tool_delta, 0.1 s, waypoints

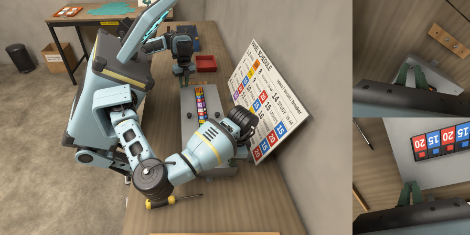R 186 630 438, 0 100 0, 0 0 100, 8. L 25 629 939, -1 100 1, 94 1 33, 20. Base. Camera 1565, -2 68 73, 100 2 0

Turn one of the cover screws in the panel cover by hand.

R499500500499499504492 L500500481500500499500 B500500500
